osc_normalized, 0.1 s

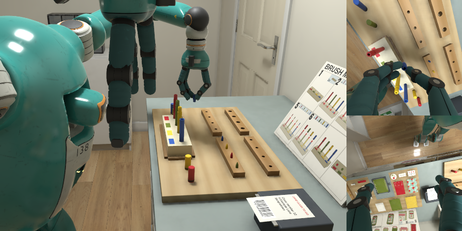R 321 -354 374, 0 0 -100, 0 100 0, 126, tips 0 -75 146, 12 74 147, -12 74 147. L 410 302 168, 1 0 -100, 93 -38 1, 9, tips 0 11 145, 12 -12 145, -12 -18 147. Base. Camera 378 -688 493, -3 93 -37, 100 4 1

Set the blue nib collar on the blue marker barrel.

[0.000, 0.000, 0.000, 0.000, 0.000, 0.000, -1.00, 0.000, 0.000, 0.000, 0.000, 0.000, 0.000, 0.000, 0.000, 0.000, -0.037, -0.124, 0.040, 0.000, 0.000, 0.000, 1.00, 0.000, 0.000, 0.000, 0.000, 0.000, 0.000, 0.000, 0.000, 0.000, 0.000, 0.000, 0.000]
